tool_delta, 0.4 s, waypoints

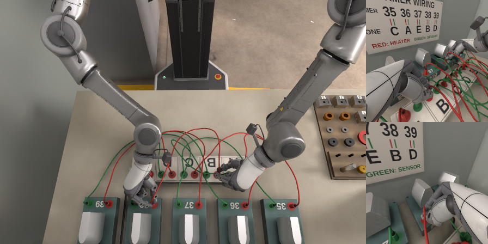R -128 759 61, 33 82 -47, -78 -5 -63, 0, tips 17 41 134, 18 59 136, 7 47 72, -11 45 64. L 89 749 148, -52 82 22, 38 0 92, 0, tips 17 -41 134, 19 -58 136, 7 -47 72, -11 -44 64. Base. Camera 844, -3 92 40, 100 4 0

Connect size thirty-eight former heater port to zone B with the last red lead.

R490500515500499500501t501508498i501491497m500500500r500499501 L491500512499500500500t502486496i501515494m500499497r500499497 B500500500
